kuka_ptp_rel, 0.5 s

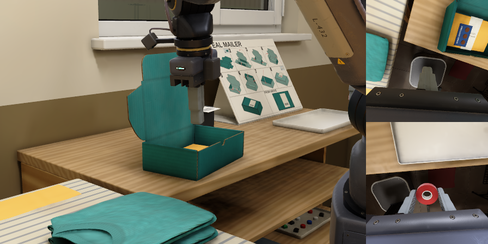R joints 115 44 103 102 -62 87 3, 275 -524 115, 0 0 -100, -18 -98 0, 47. L joints 44 26 66 106 -37 71 41, 412 186 151, 1 -14 -99, 9 -99 14, 0. Torso joints 445. Base. Camera -40 959 326, 52 -83 -20, -85 -53 1

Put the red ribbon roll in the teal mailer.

R: PTP_REL {A1 -13.51, A2 -4.66, A3 -3.24, A4 4.62, A5 3.62, A6 -1.74, A7 12.19}
R: GRIP(43.3)
L: PTP_REL {A1 -0.09, A2 0.08, A3 -0.08, A4 0.04, A5 -0.09, A6 -0.06, A7 0.09}
L: GRIP(0.4)
SET_base({forward -0.2, left 0.4, turn_left 0.01})
